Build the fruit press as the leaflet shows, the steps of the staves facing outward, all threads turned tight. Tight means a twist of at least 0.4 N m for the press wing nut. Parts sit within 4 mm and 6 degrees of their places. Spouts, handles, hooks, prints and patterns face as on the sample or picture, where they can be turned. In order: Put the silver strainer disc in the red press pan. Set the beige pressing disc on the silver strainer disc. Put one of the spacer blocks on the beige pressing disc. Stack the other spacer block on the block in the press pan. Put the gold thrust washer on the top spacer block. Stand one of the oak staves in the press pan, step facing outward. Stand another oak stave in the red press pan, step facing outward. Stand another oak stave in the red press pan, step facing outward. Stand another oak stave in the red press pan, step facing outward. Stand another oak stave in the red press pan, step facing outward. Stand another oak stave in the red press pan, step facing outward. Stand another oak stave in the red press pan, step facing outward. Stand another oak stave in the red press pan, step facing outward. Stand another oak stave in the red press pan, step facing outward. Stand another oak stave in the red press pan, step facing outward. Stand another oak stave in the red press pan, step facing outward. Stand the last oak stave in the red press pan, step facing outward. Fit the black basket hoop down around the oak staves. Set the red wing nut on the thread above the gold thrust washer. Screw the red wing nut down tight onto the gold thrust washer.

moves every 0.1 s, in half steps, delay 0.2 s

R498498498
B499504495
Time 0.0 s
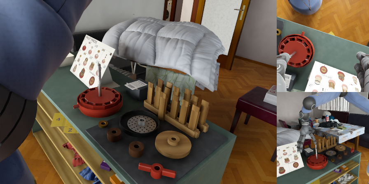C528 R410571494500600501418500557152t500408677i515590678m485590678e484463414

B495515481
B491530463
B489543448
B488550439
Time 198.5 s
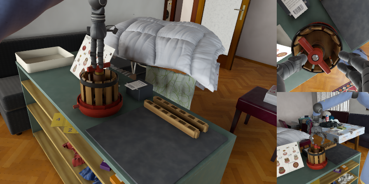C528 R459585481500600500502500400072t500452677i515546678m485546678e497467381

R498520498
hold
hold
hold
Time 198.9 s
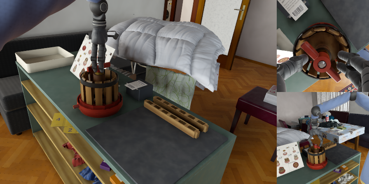C528 R460591484500600501497501400069t500453676i515545678m485545678e497472386

R496498500500516500500
R496496498500532500500
R498498498500538500500e506512501
R498498498500536500500
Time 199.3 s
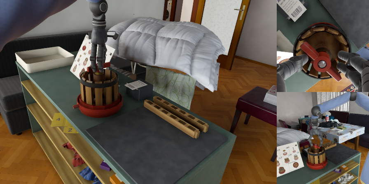C528 R459591484500600501489501401069t500453676i515545678m485545678e498473386

R496498498500536500500
R496498498500538500500
R496498496500538500500
R496498496500538500500e496498502
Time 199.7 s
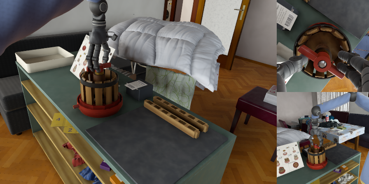C528 R459591484500600501463501407070t500453677i515545678m485545678e499475385

R496498498500536500500e486482504
R496498498500536498500
R496498498500538500500
R496500498500538500500
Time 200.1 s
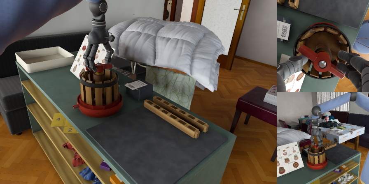C528 R459591483500600501438501421070t500453677i515545678m485545678e499474385

R498500498498536500500
R494498499498536500500e502510504
R494498499500538500500e494494501
R494498499500538500500e488484499
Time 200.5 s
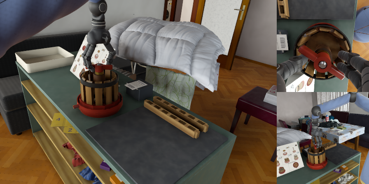C528 R459591483500600501419500441070t500453677i515545678m485546678e500477386

R494496499500536500500t500501500
R496498498500534500500
R496500498500522500500
hold
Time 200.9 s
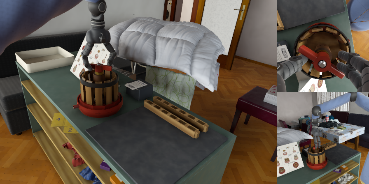C528 R458591483500600501406500465071t500452677i515545678m485546678e499475385

hold
R496498498500516500500t500502500
R494498499500530500500e501508506
R494498501500536500500m500499500e493494505
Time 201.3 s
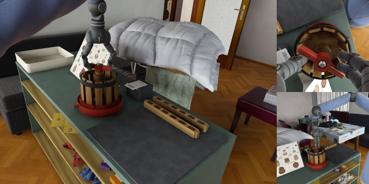C528 R458591483500600501404500473071t500452677i515545678m485546678e500476385

R494498499500536500500e486484504
R496498498500524500500t500503500
R496498498500512500500
Rt500504500
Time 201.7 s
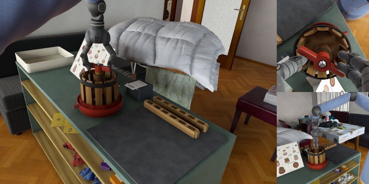C528 R458591483500600501400500496072t500452677i515545678m485547678e499474385

Rm500498500
R498498498500504500500
R498498498500490500500m500497500
R498496498500478500500t500505499
R498480498500484500500
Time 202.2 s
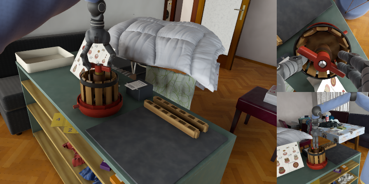C528 R458591483500600501400500496071t500452677i515545678m485547678e498474385

R498460500t500499499i500504500m500504500e487476495
R498432500t500487500i500513500m500513500
R502410498t500477500i500521500m500522500
R515400488t500476500i500521500m500522500
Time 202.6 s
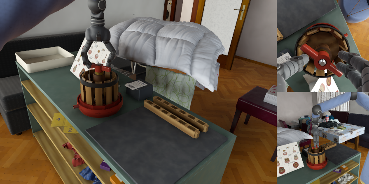C528 R458587483500600501401500485067t500455676i515546678m485545678e497470384

R529406476e487444457
R552426460i500507500e485432441
R567444450e500444434
R574464443e521470435
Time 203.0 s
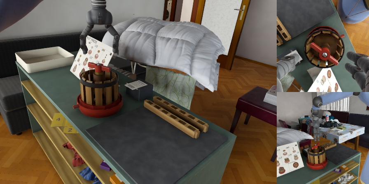C528 R461568480500600501401500485115t500430676i515568678m485568679e495459376

R570478445
R556488459
R533490474
R513494488498500498500
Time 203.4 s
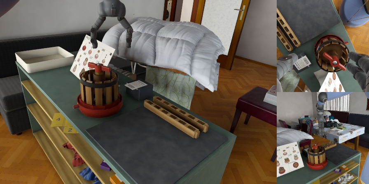C528 R477560468500600502401500485120t500428676i515570678m485570678e498450361

hold
R496498500
hold
hold
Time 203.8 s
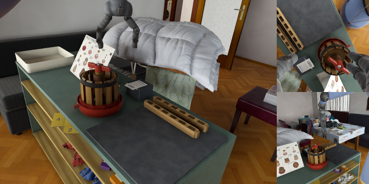C528 R482558465500600501401500485120t500428676i515570678m485570678e500450357

hold
hold
hold
hold
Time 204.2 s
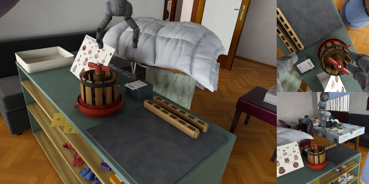C528 R482558465500600501401500485120t500428676i515570678m485570678e500450357

hold
hold
hold
hold
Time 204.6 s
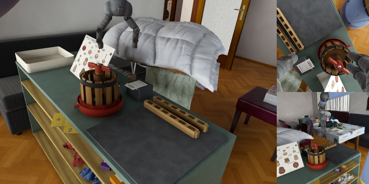C528 R482558465500600501401500485120t500428676i515570678m485570678e499450357

hold
hold
hold
hold
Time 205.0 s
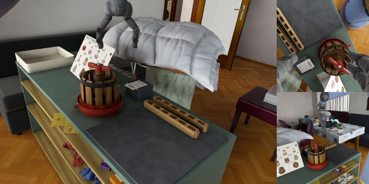C528 R482558465500600501401500485120t500428676i515570678m485570678e499450357

done
